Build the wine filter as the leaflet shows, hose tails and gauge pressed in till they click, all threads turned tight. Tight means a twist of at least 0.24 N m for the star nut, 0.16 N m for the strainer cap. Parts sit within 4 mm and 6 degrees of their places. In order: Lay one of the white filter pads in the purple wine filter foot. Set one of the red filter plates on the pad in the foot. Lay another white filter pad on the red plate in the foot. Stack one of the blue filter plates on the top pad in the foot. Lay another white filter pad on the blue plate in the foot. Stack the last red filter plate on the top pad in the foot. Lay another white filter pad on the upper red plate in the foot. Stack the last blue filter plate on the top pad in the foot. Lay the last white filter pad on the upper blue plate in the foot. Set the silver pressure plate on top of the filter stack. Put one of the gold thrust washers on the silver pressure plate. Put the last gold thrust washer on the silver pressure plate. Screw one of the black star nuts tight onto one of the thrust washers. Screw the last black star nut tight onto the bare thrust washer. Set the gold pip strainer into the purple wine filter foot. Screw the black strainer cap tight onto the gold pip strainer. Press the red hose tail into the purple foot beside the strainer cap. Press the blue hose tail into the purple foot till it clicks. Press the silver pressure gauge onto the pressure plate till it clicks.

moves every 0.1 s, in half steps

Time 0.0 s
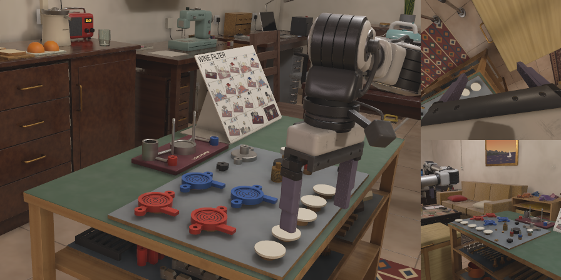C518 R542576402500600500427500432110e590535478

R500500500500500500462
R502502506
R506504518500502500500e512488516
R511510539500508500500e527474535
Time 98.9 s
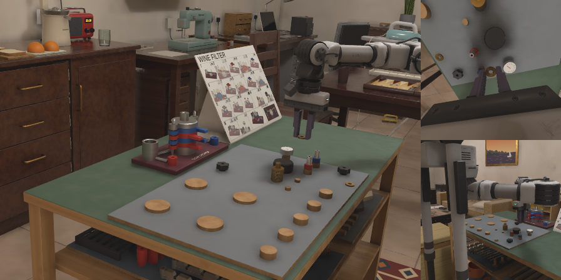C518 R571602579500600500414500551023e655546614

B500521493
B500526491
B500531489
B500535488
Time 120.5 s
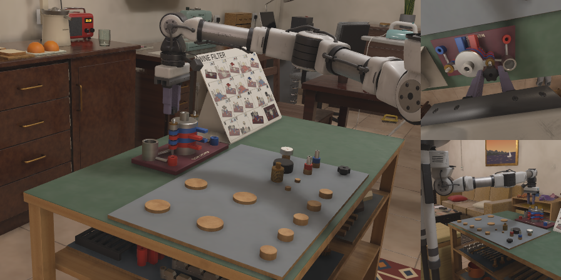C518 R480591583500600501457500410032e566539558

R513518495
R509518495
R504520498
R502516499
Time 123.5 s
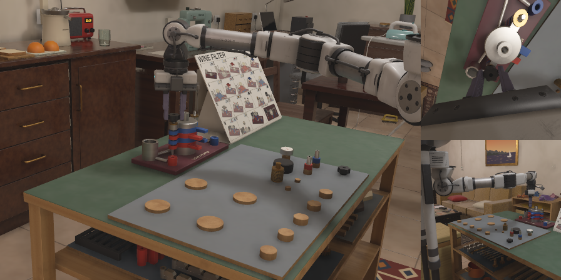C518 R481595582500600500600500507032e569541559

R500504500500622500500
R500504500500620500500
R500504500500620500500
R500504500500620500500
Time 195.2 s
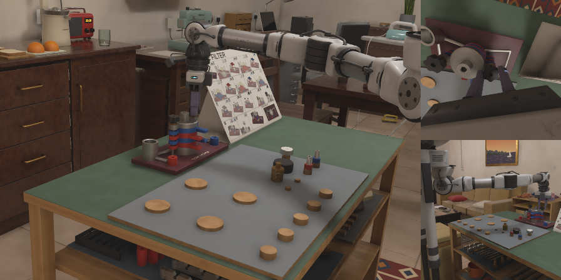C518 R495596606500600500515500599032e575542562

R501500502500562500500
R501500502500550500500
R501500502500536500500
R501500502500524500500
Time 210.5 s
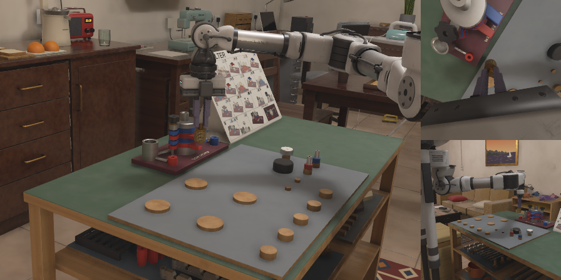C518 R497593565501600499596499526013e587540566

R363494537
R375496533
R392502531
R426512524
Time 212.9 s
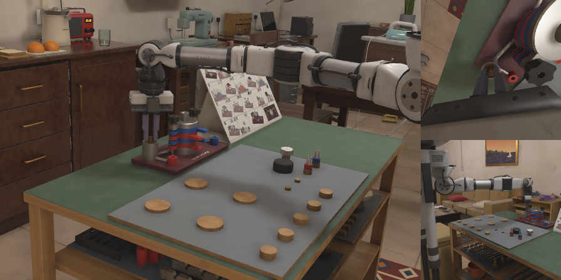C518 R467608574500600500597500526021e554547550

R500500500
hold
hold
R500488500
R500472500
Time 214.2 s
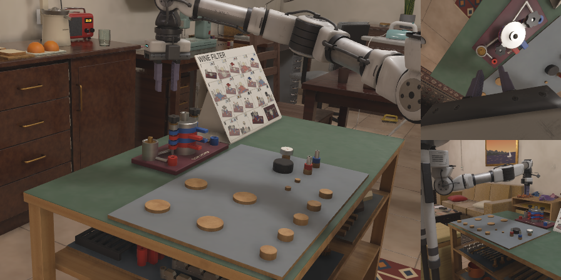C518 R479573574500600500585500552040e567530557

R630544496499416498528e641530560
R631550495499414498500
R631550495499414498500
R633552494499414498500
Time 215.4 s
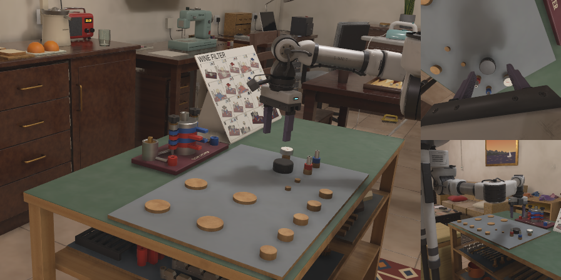C518 R553601571500600500439500579068e643549561

R538556498499476498500e532532483
R515544499500490500500e513526491
R503528501500498500500
R500516500
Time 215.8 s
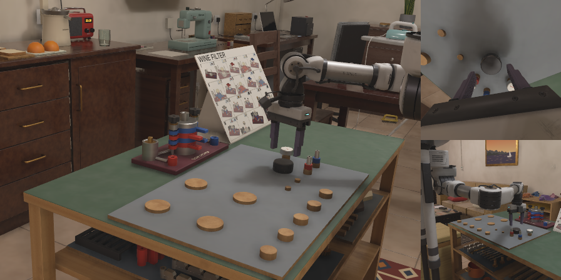C518 R558610570500600500430500572068e648555558

hold
R500502500
hold
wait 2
R498510501
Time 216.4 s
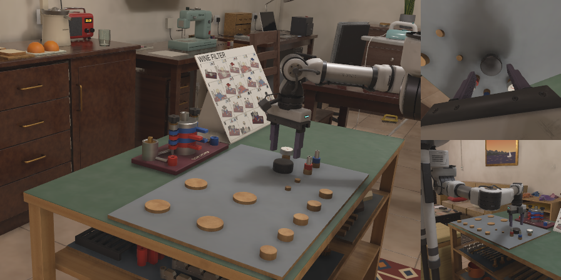C518 R558611570500600500430500572068e648555558

R498522501
R498536501
R501540502
R500538500
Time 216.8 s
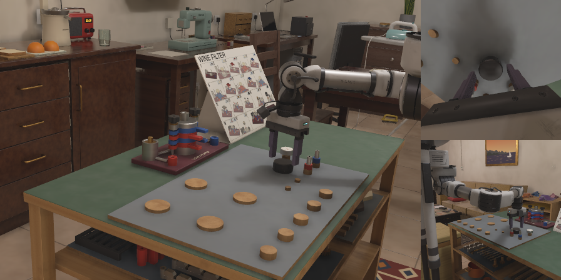C518 R558617571500600500430500572068e648558558

R500528500
R500516500
hold
hold
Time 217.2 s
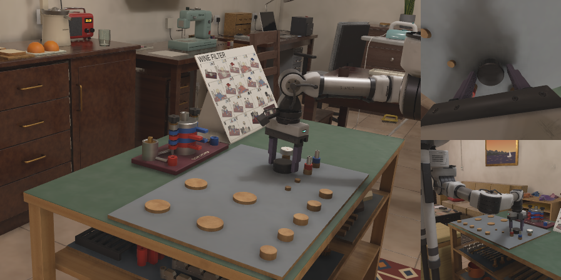C518 R558621571500600500430500572068e648560558

R500500500500500500460
R500500500500500500460
R500500500500500500460
R500500500500500500460
R500500500500500500460
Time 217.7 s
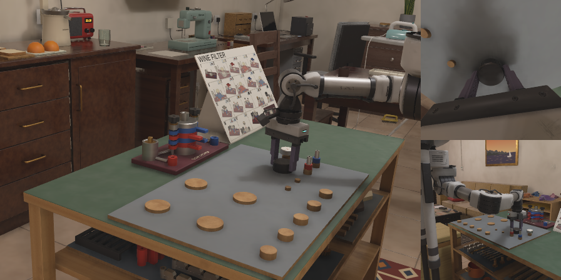C518 R558621571500600500430500572053e648560558

R500500500500500500490
R500500500500500500490
R500500500500500500490
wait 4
R499488498
R497472499500498500500
R487448500500492500500
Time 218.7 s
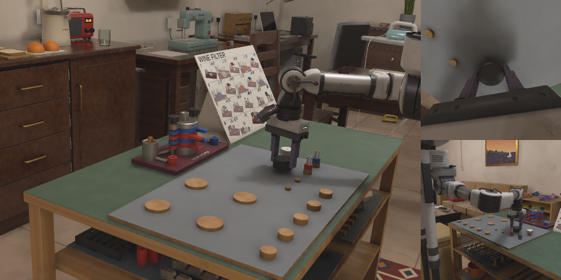C518 R558617571500600500430500571053e648559558

R471432502500482500500
R440428503500464500500
R412436505500446500500
R385448505500432500500e384474538
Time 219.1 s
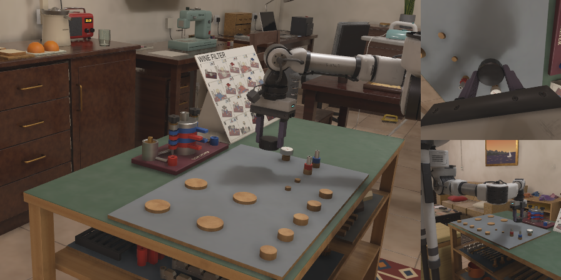C518 R544604571500600500413500549053e638551563

R373456505500426500500
R369460505500422500500
R370460507500422500500
R370460507501422502500
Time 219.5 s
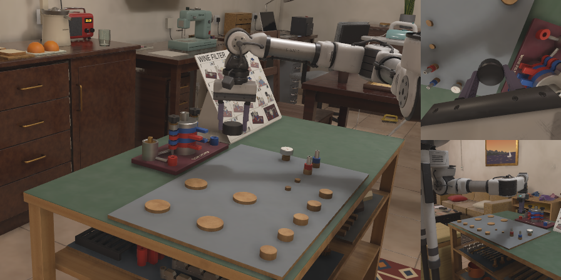C518 R518596572501600500400501497053e612546568

R370460507501422502500
R370460507501422502500
R370460507501422502500
R369460505501422502500
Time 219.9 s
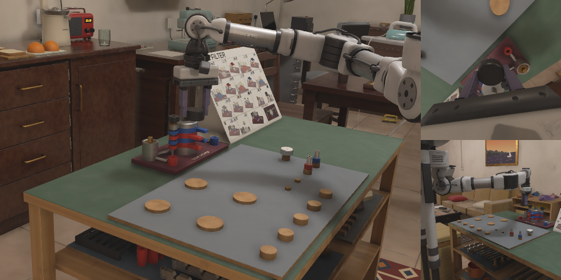C518 R492588573500600500416500446053e585540565

R371466506501422502500
R379492507501426502500
R393526508501434502500
R427562508503456501500
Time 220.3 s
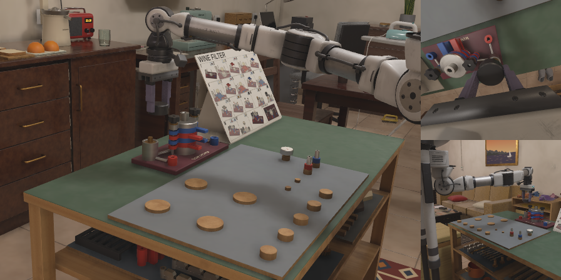C518 R469588574500600499451499413053e559538553

R463582507503478501500
R489576506503492501500
R497554504
R501530502500500500500
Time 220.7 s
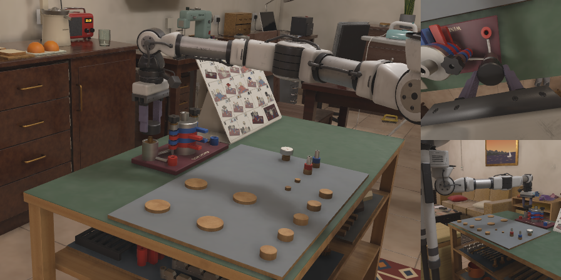C518 R466601574500600500456500410053e554544550

R501516502
hold
hold
R500500500
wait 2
R500508500
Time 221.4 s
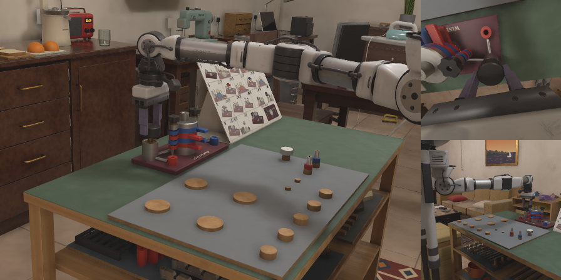C518 R466603574500600500456500410053e554545550

R502514499
R502520499
R502518499
R499518498
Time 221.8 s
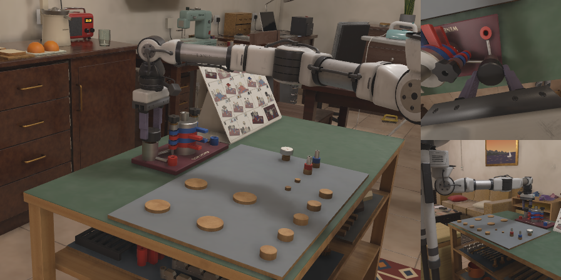C518 R467606574500600500456500410053e554547550

R500514500
R500508500
hold
hold
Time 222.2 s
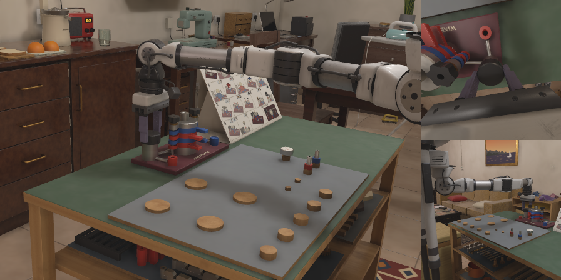C518 R467608574500600500456500410053e554548550

R500502500500546500500
R500502500500592500500
R500502500500618500500
R500502500500618500500
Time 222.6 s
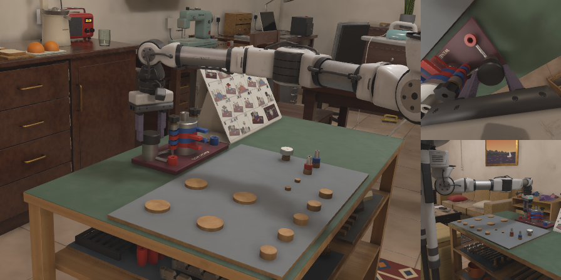C518 R467608574500600500413500451053e554548550

R500502500500620500500
R500502500500620500500
R500502500500620500500e497508499
R500502500500620500500
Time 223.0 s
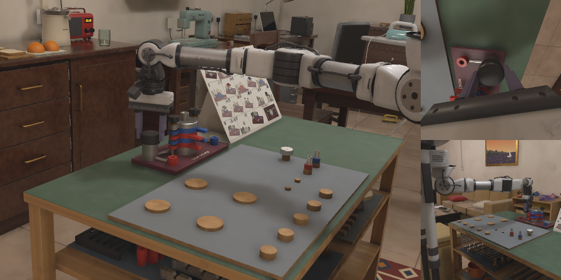C518 R467608574500600500405500530053e554548550

R500502500500620500500
R500502500500620500500
R500502500500620500500
R500502500500620500500
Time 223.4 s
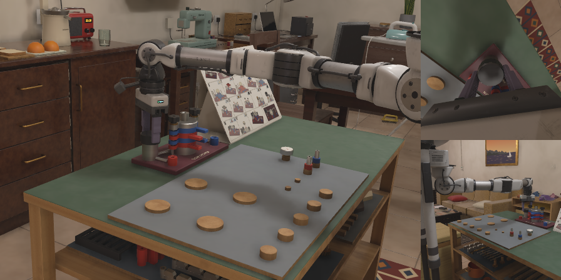C518 R467608574500600500458500591053e554549550

R498502501500620500500
R498502501500620500500
R498502501502620499500
R498502501502620499500
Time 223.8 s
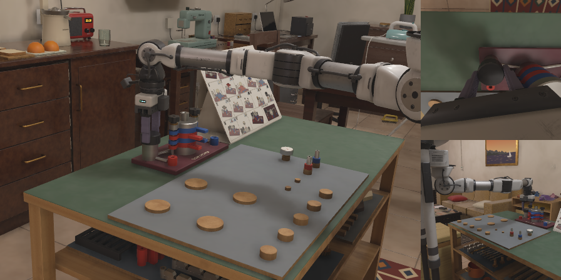C518 R467608574500600500538500593053e554549550

R498502501500618500500
R498502501500618500500
R498502501502620499500e501510497
R498502501502620499500
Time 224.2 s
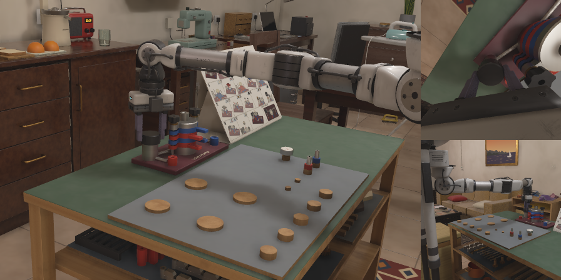C518 R467608574500600500594500535053e554550550

R498502501502620499500
R498502501502620499500
R501502502502620499500
R501502502500620500500
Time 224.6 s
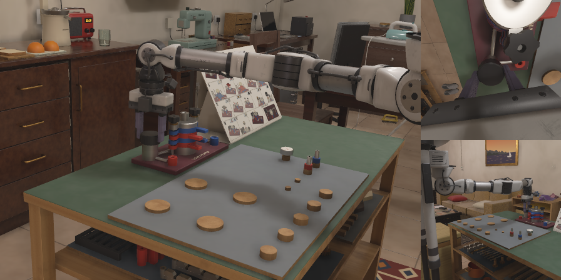C518 R467608574500600500590500455053e554551550

R500502500500620500500
R500502500500620500500
R500502500500620500500
R500502500500612500500
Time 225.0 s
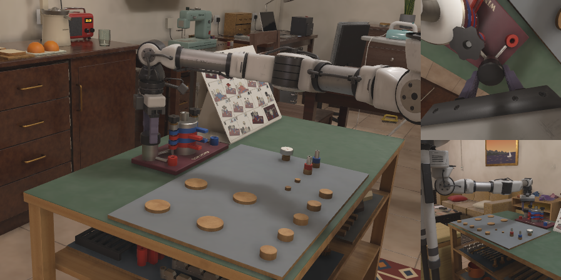C518 R466608574500600500528500404053e554551550

R500502500500574500500
R500502500500532500500
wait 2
R500502500500500500510
R500502500500498500508
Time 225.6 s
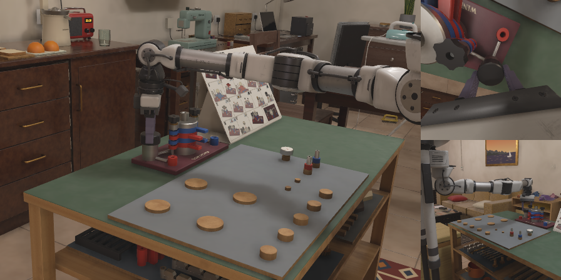C518 R466608574500600500505500400053e554552550

hold
hold
R500502500500500500500
hold
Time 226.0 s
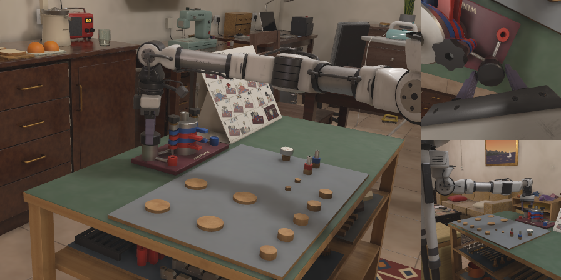C518 R467608574500600500505500400061e554552550

R500498500500492500500
R500498500500454500500
R500500500500410500500
R500500500500384500500
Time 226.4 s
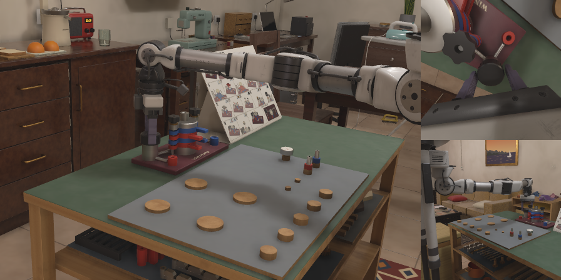C518 R467608574500600500534500406061e554551550

R500500500500380500500
R500500500500380500500
R500500500500380500500
R500500500500378500500
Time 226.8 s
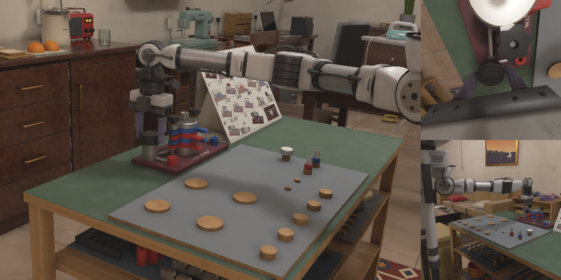C518 R467608574500600500592500462061e554551550

R500500500500378500500
R500500500500380500500
R500500500500380500500
R500500500500380500500
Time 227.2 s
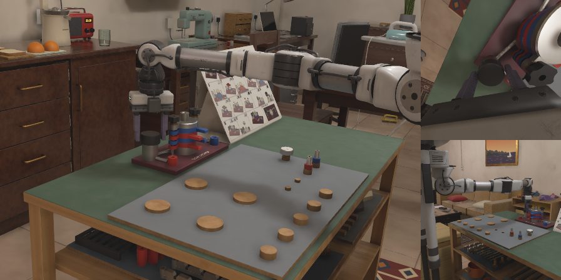C518 R467608574500600500591500543061e554550550

R500500500500378500500
R500500500500378500500
R500500500500380500500
R500500500500380500500
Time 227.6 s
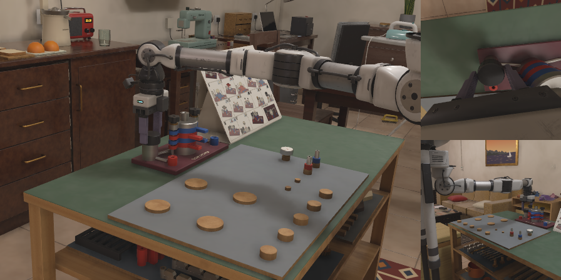C518 R467608574500600500529500596061e554549550

R500500500500380500500
R500500500500380500500
R500500500500380500500
R500500500500378500500
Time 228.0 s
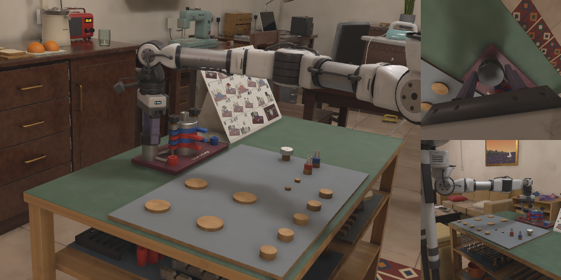C518 R467608574500600500449500586061e554549550

R500500500500378500500
R500500500500380500500
R500500500500380500500e500508500
R500500500499380498500
